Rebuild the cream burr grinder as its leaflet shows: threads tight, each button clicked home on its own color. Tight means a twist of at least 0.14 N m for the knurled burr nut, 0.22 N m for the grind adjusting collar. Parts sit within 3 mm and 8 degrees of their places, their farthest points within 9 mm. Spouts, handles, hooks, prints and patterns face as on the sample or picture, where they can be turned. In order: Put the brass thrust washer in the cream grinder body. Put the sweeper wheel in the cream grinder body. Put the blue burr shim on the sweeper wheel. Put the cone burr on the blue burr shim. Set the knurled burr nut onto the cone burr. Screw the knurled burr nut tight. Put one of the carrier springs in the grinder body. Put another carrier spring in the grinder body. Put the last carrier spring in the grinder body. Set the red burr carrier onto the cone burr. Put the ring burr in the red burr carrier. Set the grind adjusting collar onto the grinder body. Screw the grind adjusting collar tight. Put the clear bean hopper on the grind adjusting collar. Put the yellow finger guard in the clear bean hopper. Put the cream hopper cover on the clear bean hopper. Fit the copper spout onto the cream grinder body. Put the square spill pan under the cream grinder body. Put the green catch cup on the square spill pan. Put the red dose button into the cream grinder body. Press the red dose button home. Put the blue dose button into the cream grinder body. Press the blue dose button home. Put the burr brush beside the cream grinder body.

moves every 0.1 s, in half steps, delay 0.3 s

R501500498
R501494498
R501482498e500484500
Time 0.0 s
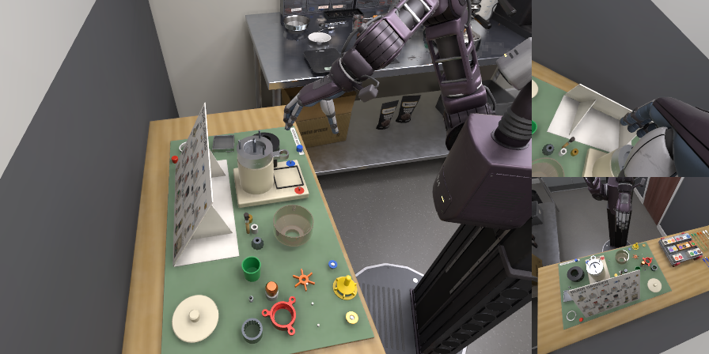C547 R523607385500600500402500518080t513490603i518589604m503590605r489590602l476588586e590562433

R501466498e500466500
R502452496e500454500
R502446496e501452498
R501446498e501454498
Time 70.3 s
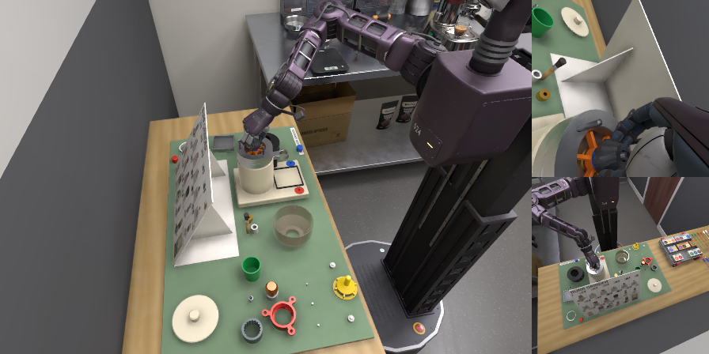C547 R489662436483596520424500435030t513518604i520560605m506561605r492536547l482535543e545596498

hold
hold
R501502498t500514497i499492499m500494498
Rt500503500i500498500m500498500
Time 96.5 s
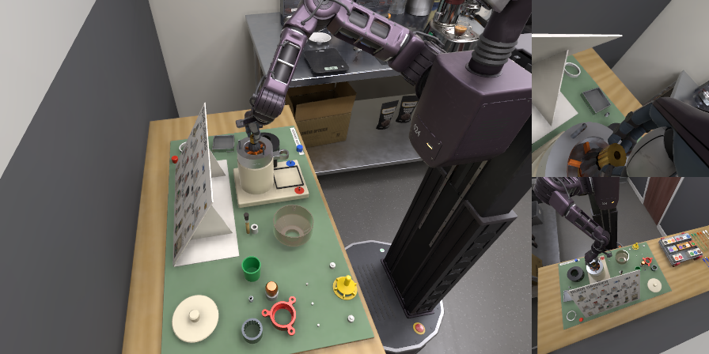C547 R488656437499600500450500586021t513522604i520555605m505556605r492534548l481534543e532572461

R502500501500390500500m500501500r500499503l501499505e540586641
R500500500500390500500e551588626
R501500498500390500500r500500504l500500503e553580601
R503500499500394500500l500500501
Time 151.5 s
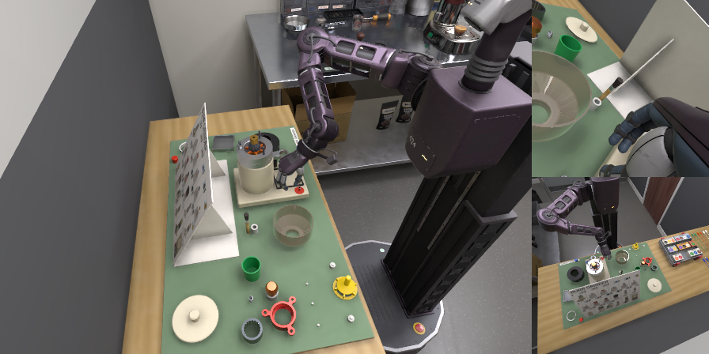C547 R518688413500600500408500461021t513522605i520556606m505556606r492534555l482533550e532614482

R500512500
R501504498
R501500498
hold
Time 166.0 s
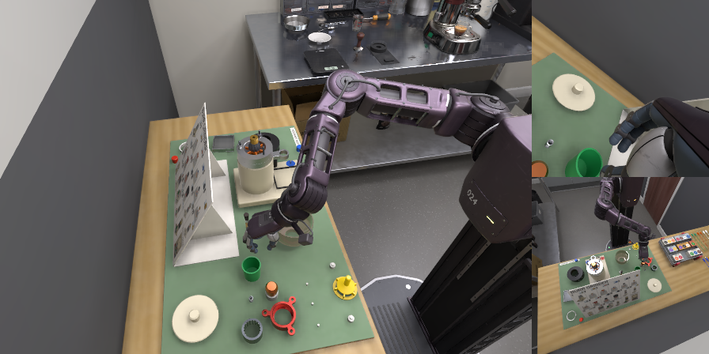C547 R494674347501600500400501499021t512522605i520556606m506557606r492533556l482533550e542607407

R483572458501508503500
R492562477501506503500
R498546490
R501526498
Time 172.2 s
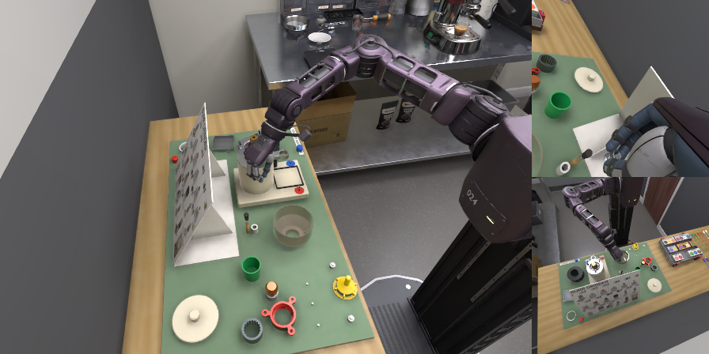C547 R495653405500600500429500429005t512529604i520547605m505547606r491534551l482534546e568603455

R504476573502484501500
R503494554502488501500
R503512529
R502522512
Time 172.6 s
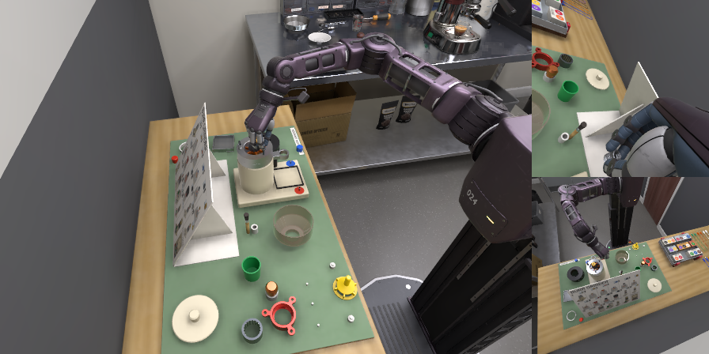C547 R496646422500600499440499420005t512529604i520547605m505547606r491534551l482534546e572603458

R502520501
R501512498
hold
hold
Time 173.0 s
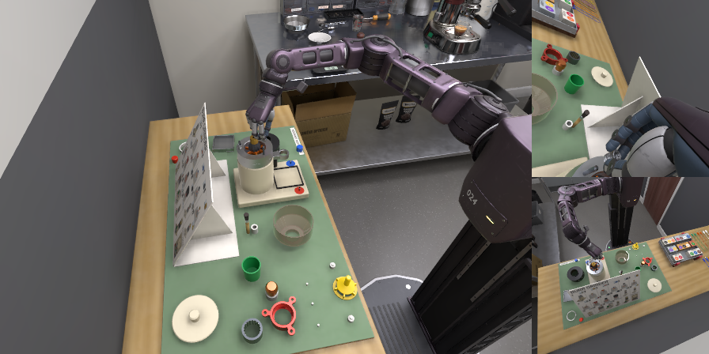C547 R496649428500600500443500418005t512529604i520547605m505547606r491534551l482534546e572605459

hold
R503502499
R503506499
R500510500
R500510500
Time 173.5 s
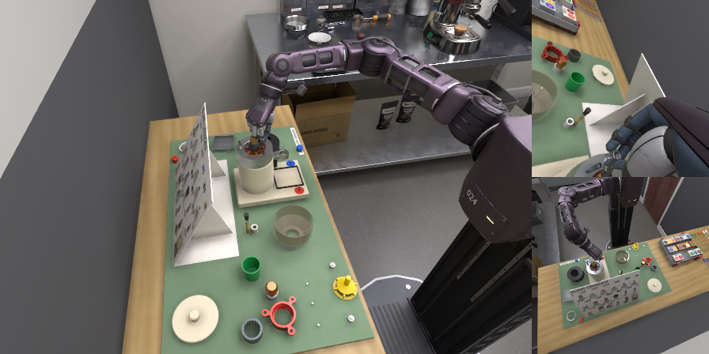C547 R496650428500600500443500418005t512529604i520547605m505547606r491534551l482534546e572606459

R500510500
R500510500
R501510498
R503512499
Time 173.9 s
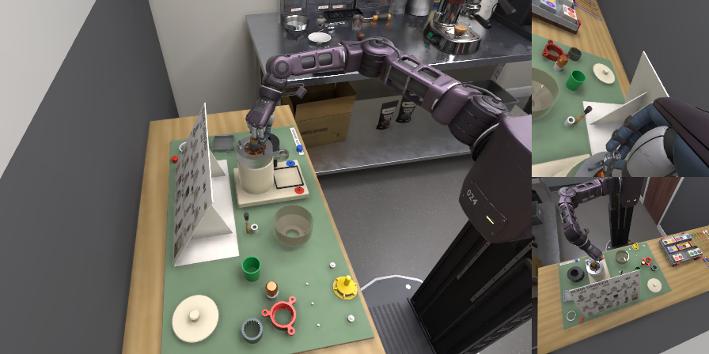C547 R496652428500600500443500418005t512529604i520547605m505547606r491534551l482534546e572606459

R503512499
R503510499
R502510496
R502510496
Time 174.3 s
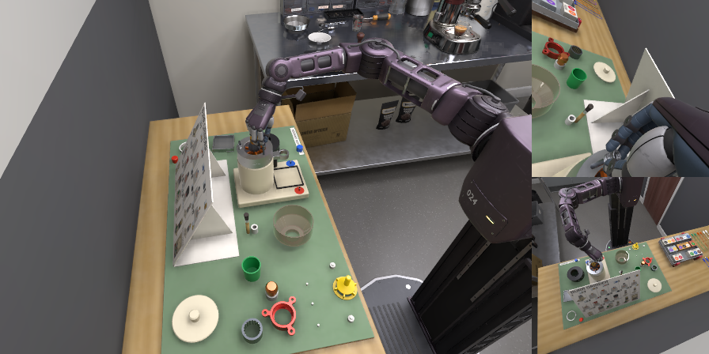C547 R496655429500600500443500418005t512529604i520547605m505547606r491534551l482534546e572607459

R503512499
R503510499
R503510499
R501510498
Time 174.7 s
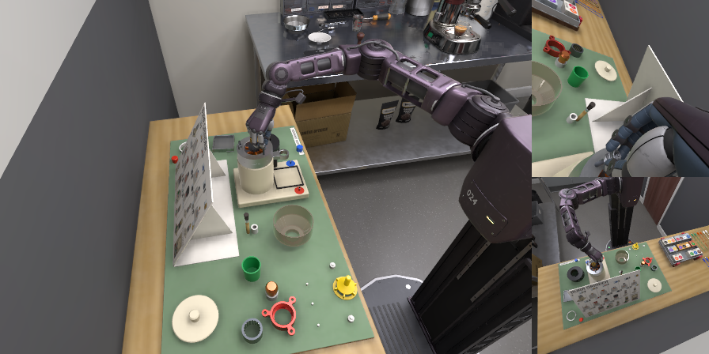C547 R495657428500600500443500418005t512529604i520547605m505547606r491534551l482534546e572608459

R501512498
R501512498
R503510499
R503510499
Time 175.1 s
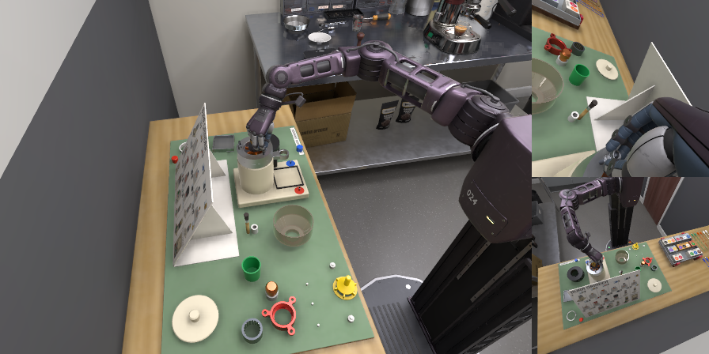C547 R495659428500600500443500418005t512529604i520547605m505547606r491534551l482534546e571609459

R503512499
hold
hold
Rt499504499
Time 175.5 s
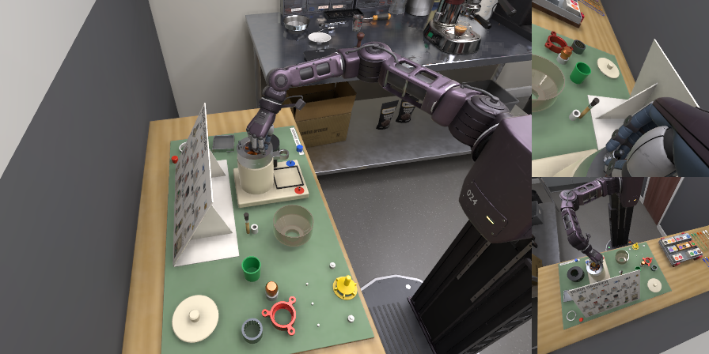C547 R495662429500600500443500418005t512529604i520547605m505547606r491534551l482534546e571610459

Rt500502500i500499500m500499500
Rt500499500i500501500m500501500
Rt500497500i500503500m500503500
Rt500495500i500505500m500505500
Rt500495500i500507500m500508500r500500502l500500501
R502498496t500498500m500505500
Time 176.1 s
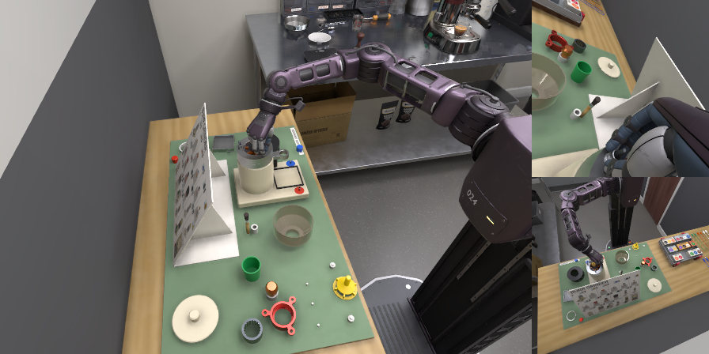C547 R495662429500600500443500418007t512528604i520548605m505548606r491534551l482534546e571610459

Ri500503500l500500501
Rr500500502l500500501
Rl500500501
R503498499r500500502l500500501
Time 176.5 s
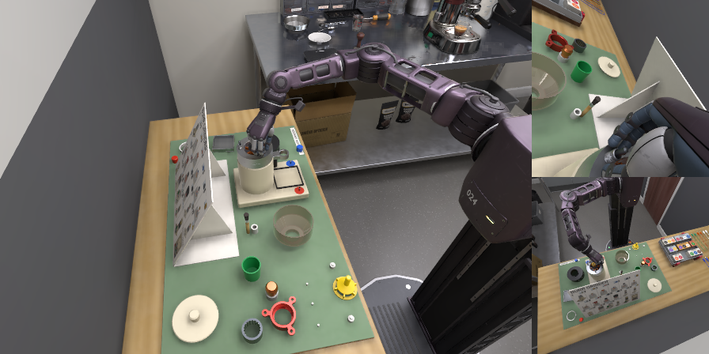C547 R495663428500600500443500418018t512524604i520555605m505555606r491534553l481534547e571610459

R504496502l501500501
Rr500500501
R503488499e500492500
R503476499l500500501e498486499
R503464497
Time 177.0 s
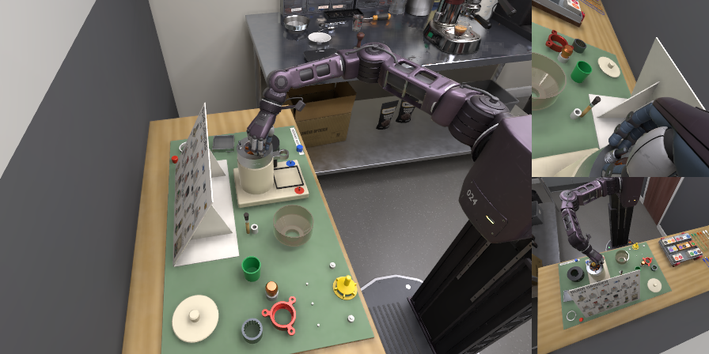C547 R496662429500600500443500418018t512524604i520555605m505555606r491534555l482534549e572610459

R503458497
R503466499l500499501
R501482498
hold
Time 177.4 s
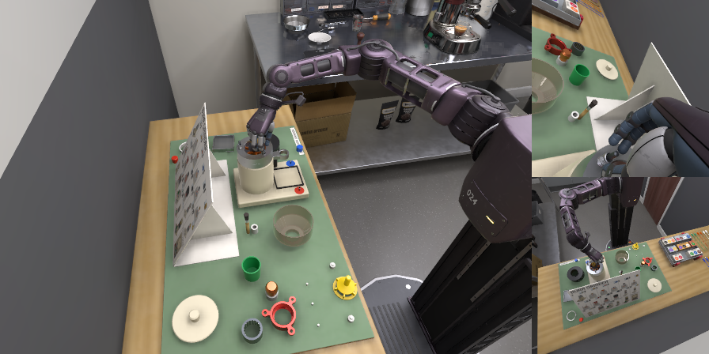C547 R496656429500600500443500418018t512524604i520555605m505555606r491534555l482534549e572607459

Rl501500500
hold
hold
R504478491500498500500t501497500i500502500m500502499
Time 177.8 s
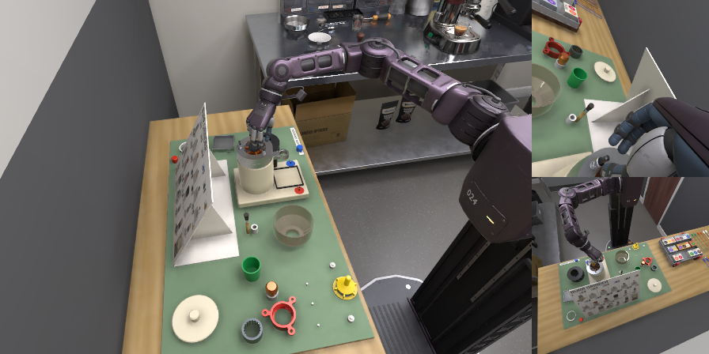C547 R496654429500600500443500418018t512524604i520555605m505555606r491534555l482533550e572607459

R504458480500496500500t501485500i500514500m500514499
R506458459500494500500t500475500i500525500m500525500
R508476440500494500500
R510498420501492498500
R511516403500490500500e479494482
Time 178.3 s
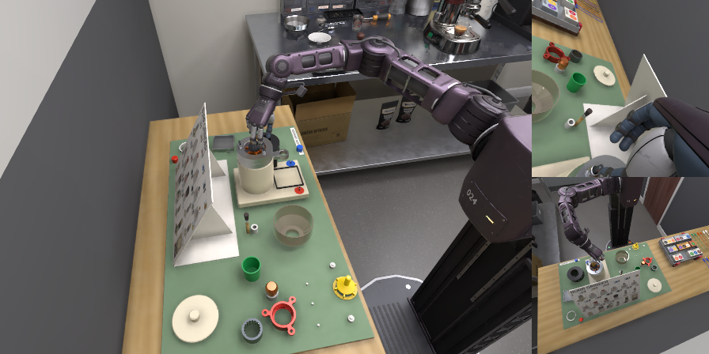C547 R496648425500600500445500417044t513512605i520568606m505568606r491534555l482533550e572605458

R512534394500488500500e473494476
R514544391500488500500
R513552393500486500500
R513556393500486500500
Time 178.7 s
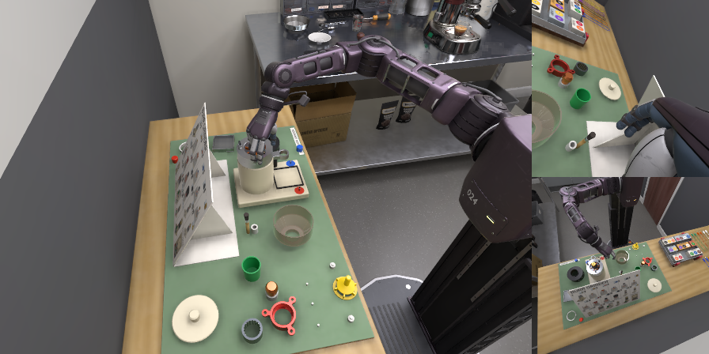C547 R498651407500600500451500413069t512499604i520580605m505580606r491534555l482533550e567603455

R513558393497484501500e457514453
R514558395499484502500e457516449
R514558395500484500500e457518443
R514558395500486500500e458518436
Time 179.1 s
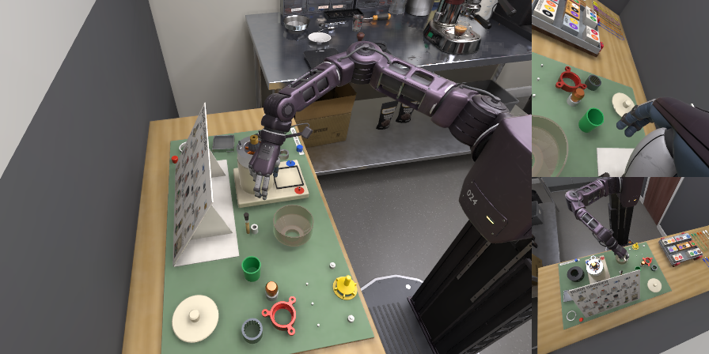C547 R500662386501600500459501409069t512499604i520580605m505580606r491534555l482533550e559606446

R514558395499486502500
R516556396499486502500
R517552394498486499500
R518552392500486500500e469532415
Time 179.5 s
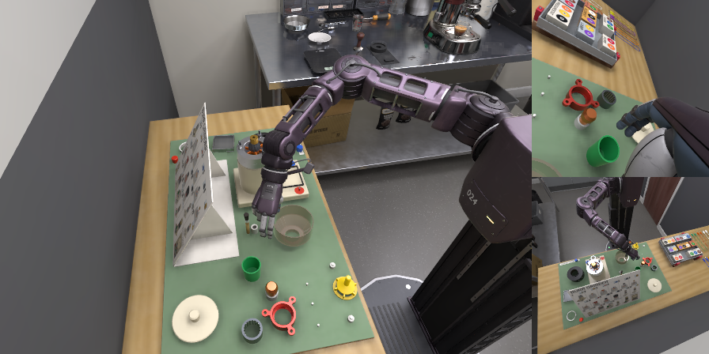C547 R502674365500600501469501405069t512499604i520580605m505580606r491534555l482533550e550609433

R518550392499488502500e473532410
R518548392499488502500e479532406
R517540403499490502500
R517534418499492502500
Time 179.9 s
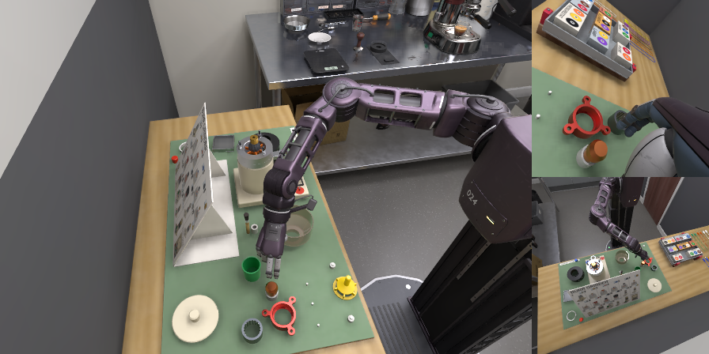C547 R505685344501600501479501402069t512499604i520580605m505580606r491534555l482533550e543616416

R513528445
R508524471500498500500
R503514488
R502506494
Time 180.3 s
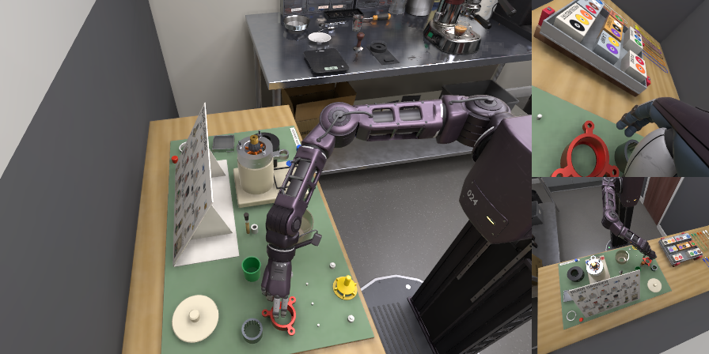C547 R508693327500600500484500401069t512499604i520580605m505580606r491534555l482533550e542622402

hold
R503500499
hold
hold
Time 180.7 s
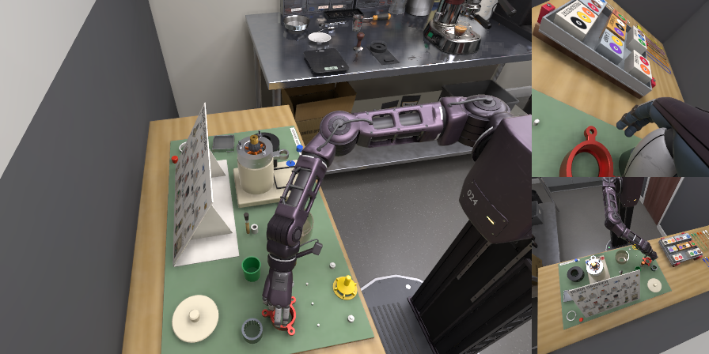C547 R508695326501600500485500401069t512499604i520580605m505580606r491534555l482533550e542624400

R501520498
R501542498
R501554498
R501552498499500502500
R503544499
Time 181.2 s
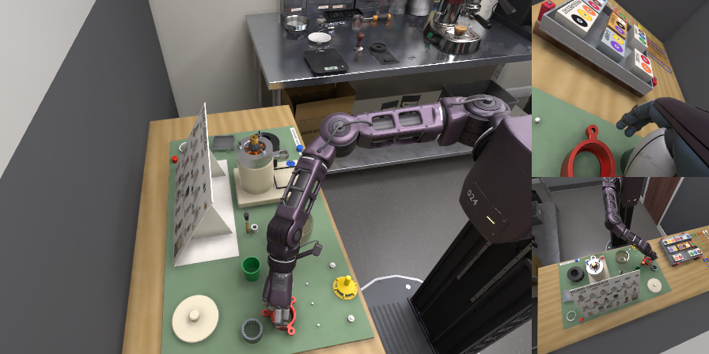C547 R508699326501600500484500401069t512499604i520580605m505580606r491534555l482533550e542627399

R503532499
R503516499
hold
R503500499
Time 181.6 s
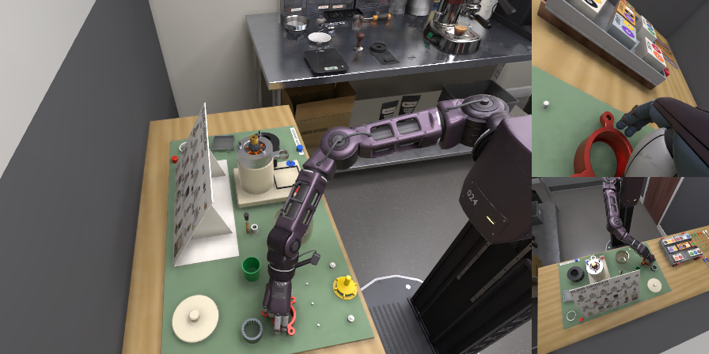C547 R508708326500600500484500401069t512499604i520580605m505580606r491534555l482533550e544635397

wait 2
Rt500506500i500495500m500496500
hold
Rt500506500m500496500
Rt500501500i500501500m500495500
Rm500499500
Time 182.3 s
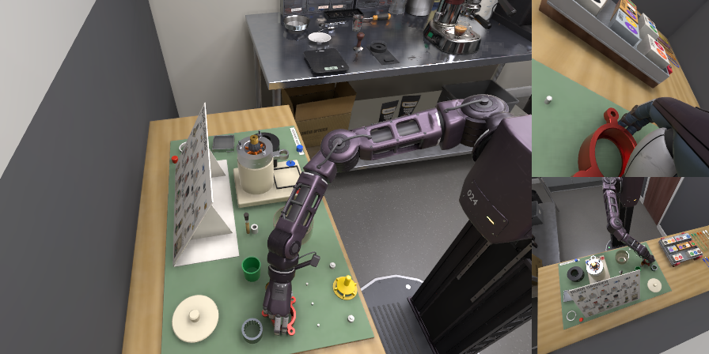C547 R508709326500600500484500401062t512502604i520577605m505578606r491534555l482533550e544635397

Rt501508500i500496500m500498499
Rt501516500i499492500m500494499r500500498l500500498
Rt501521499i499490500m500491499
Rr500500497
Rt501520498i499489500m500490499l501500498
Rr500500498
Rr500500498l501500498
hold
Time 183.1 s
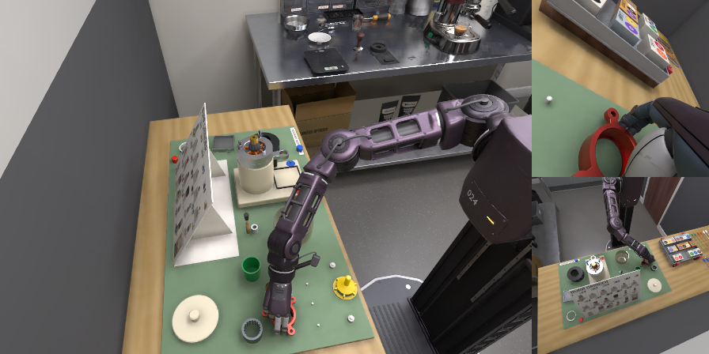C547 R508709326500600500484500401058t513505604i520576605m505576605r492534552l482533547e544635397

R503496499r500500498l500500498
R503486499e494484499
R506474501t500519498r500500498l500500498
R519462506
R534452517
R542440533
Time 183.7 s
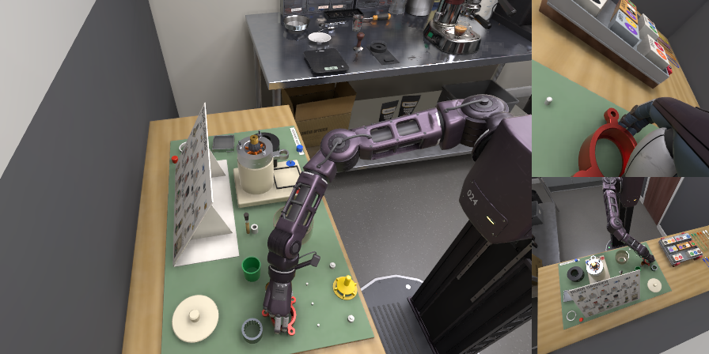C547 R508707326500600500484500401058t513505604i520576605m505576605r492534550l482533545e543632397

R542430550i500491500m500489499r500501499l500501499
R531424570e506424579
R519424582e517434588
R505426591e525452593
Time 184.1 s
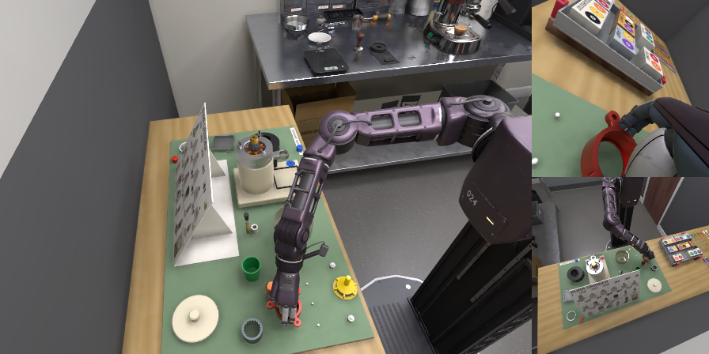C547 R514697330500600500484500401057t512505604i520575605m505576605r492534549l482533544e542619407

R496432596
R486434599i499491500r500501499l500501500
R482438599
R476442596501504498500e542488575
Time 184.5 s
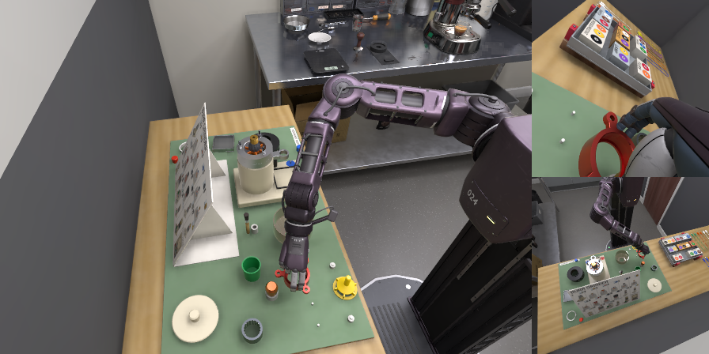C547 R517683347500600500484499401057t512505604i520575605m505576605r492534548l482534543e547609426

R476448592501508498500e538488560
R476456581500520500500e538484553
R478464571502532501500e537482546
R480468561502540501500e536476539
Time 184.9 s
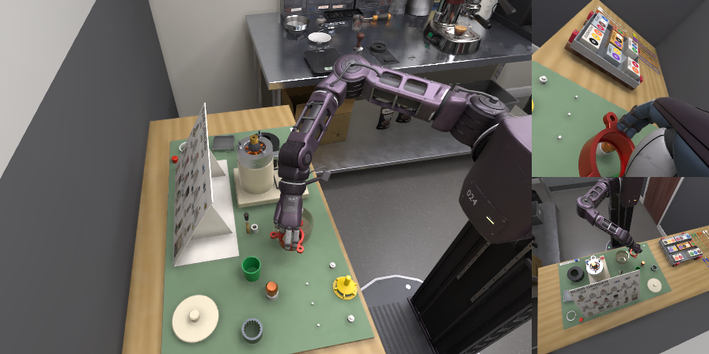C547 R512670369500600499482499402057t512505604i520575605m505576605r492535547l482535543e555606441

R481470555501542498500
R483472549500542500500
R484474548500540500500
R485476546502540501500
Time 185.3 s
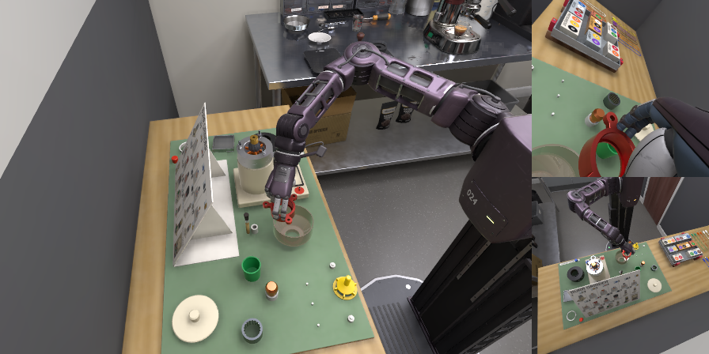C547 R509664381500600500461500408057t512505604i520575605m505576605r492535547l482535543e562602449

R486478544500540500500e522496520
R485478541500540500500e522500520
R485478541500540500500
R485478541502540501500
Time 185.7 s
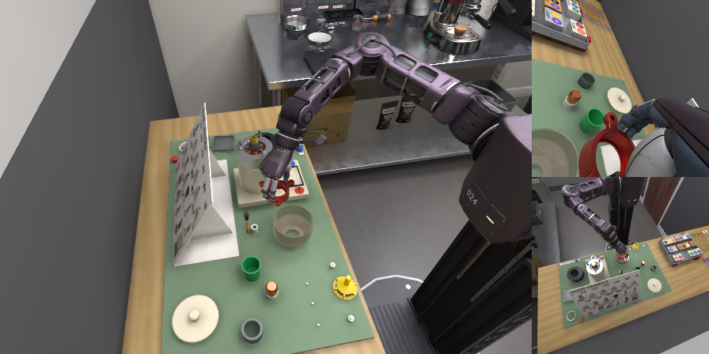C547 R505659391500600500437500422057t512505604i520575605m505576605r492535547l482535543e567600454

R487480540503540499500e514502513
R488480538500542500500e514504513
R487480540500542500500e514506513
R485478539500540500500e508498506
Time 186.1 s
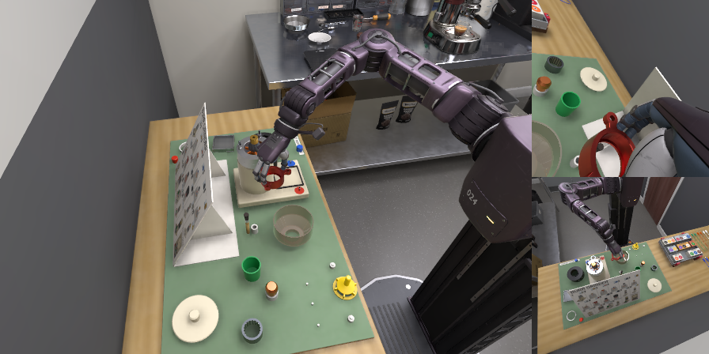C547 R501655401501600500416500446057t512505604i520575605m505576605r492535547l482535543e571600457

R485480539500540500500
R486480542502540501500t502519498i499491500m501489499r499501500
R486480542502540501500
R486480544500540500500
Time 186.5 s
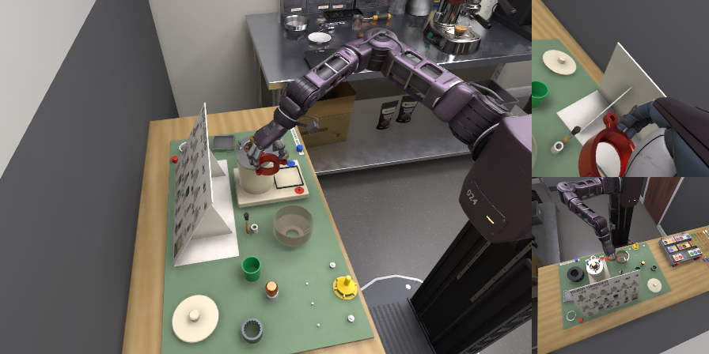C547 R499651408501600499405501468057t512505604i520575605m505576605r492535547l482535543e573600458

R484480543500540500500
R483480545500540500500
R481478549502542501500
R482480553502540501500e496488494
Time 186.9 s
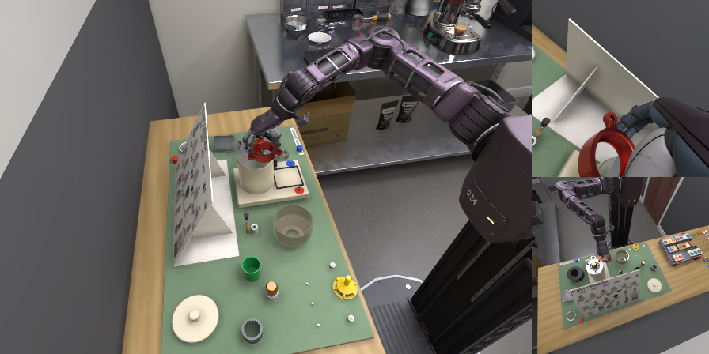C547 R496648418501600499400501496057t513505604i520575605m505576605r491536547l482535543e573599459

R483482556502538501500e496488494
R484488554500536500500
R484498548500530500500
R489514530500518500500
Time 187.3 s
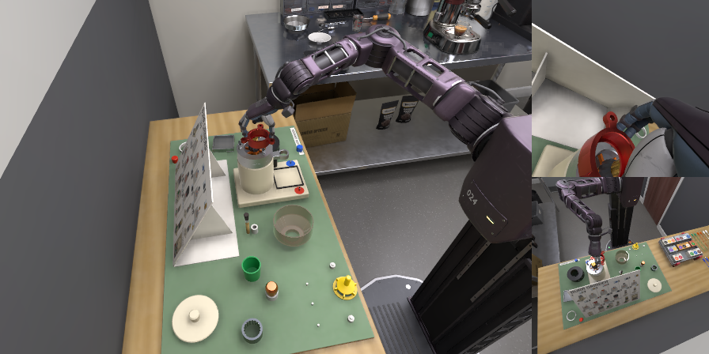C547 R491644428500600499403501524057t513505604i520575605m505576605r491536547l482535543e573597458

R497522512502508501500
R502520501
R503510497
R502502496500500500500
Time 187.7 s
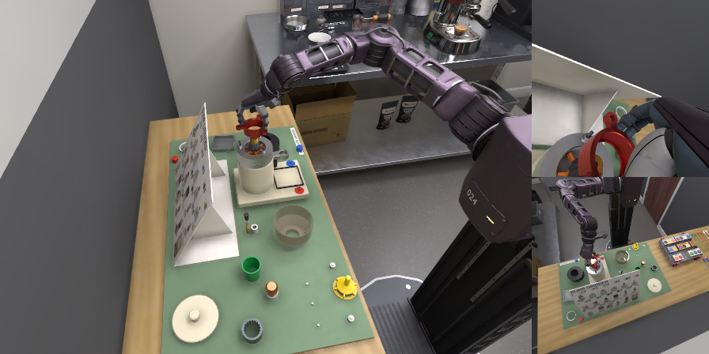C547 R488645437500600498409501541057t513505604i520575605m505576605r491536547l482535543e571598457

hold
hold
hold
hold
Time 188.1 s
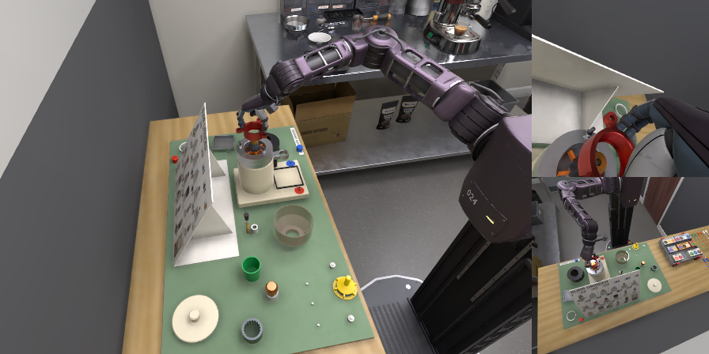C547 R488648437500600499409501542057t513505604i520575605m505576605r491536547l482535543e571598457

R502502494503500499500
R501506492504502500500
R501508492506502501500
R501508494504500500500
R502510496
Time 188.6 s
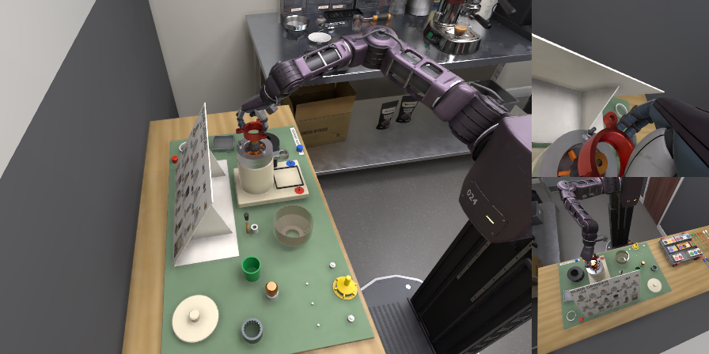C547 R488648436501600500409501542057t513505604i520575605m505576605r491536547l482535543e570598456

R503510499
R503510499t500519498
R503510499
R502510496
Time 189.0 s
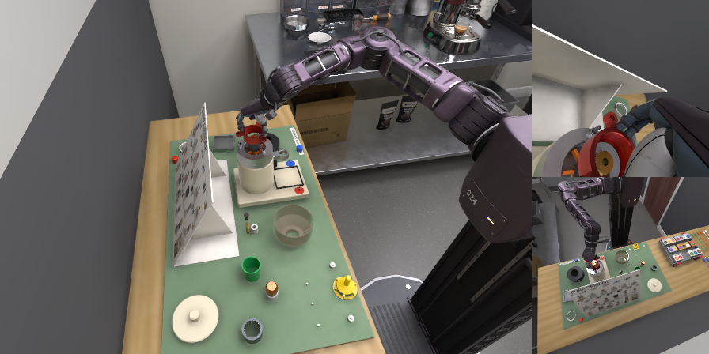C547 R488651436501600502409500542057t513505604i520575605m505576605r491536547l482535543e570599456

R502510496
R503510497
R503510499
R503510499
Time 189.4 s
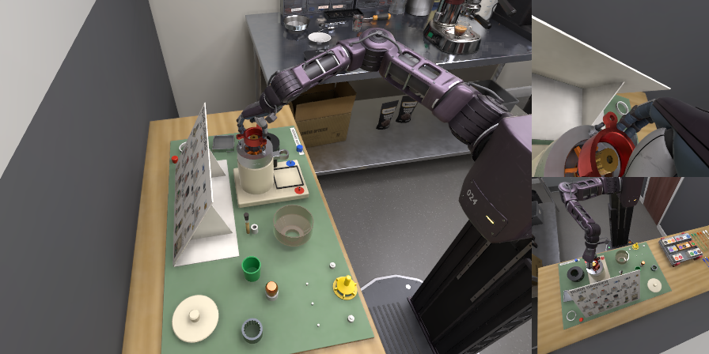C547 R488653436501600502409500542057t513505604i520575605m505576605r491536547l482535543e569600456

R501510498
R501510498
R503510499
R503510499
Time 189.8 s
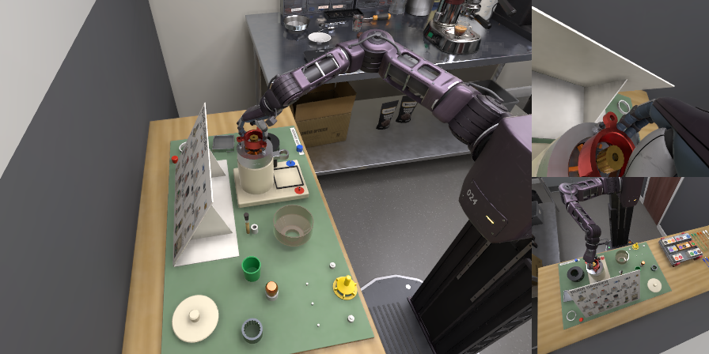C547 R488656436501600502409500542057t512505604i520575605m505576605r491536547l482535543e569601456

R503510497
R503510497
R503510497
hold
